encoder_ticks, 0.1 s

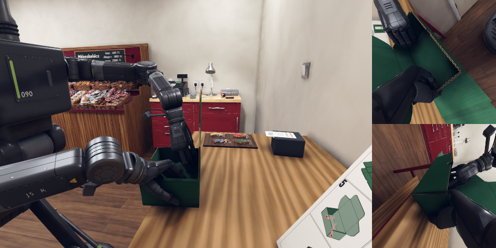R joints 40 33 -44 87 71 -48 -81, 565 -114 874, 63 8 -78, -7 100 4, 7, tips 12 36 125, 21 57 125, 4 59 125, -12 61 121, -29 58 110. L joints 88 25 -107 81 80 -53 -25, 546 107 886, 21 43 -88, -21 90 39, 29, tips 25 -42 123, 21 -55 122, -1 -116 121, -12 -94 122, -28 -71 109. Torso joints 336. Base. Camera 691 -535 1189, -20 95 -25, 98 20 -2
2502,2419,1548,3037,2858,1498,1130,7,12,36,125,21,57,125,4,59,125,-12,61,121,-29,58,110,3049,2335,835,2967,2963,1445,1759,29,25,-42,123,21,-55,122,-1,-116,121,-12,-94,122,-28,-71,109,336,0,0,2048

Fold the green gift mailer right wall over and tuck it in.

2492,2416,1546,3021,2862,1511,1110,0,16,50,120,21,53,123,4,56,125,-12,61,121,-28,55,109,3049,2328,832,2957,2966,1435,1756,14,26,-54,118,21,-50,120,0,-114,122,-13,-93,122,-28,-71,109,336,0,0,2048
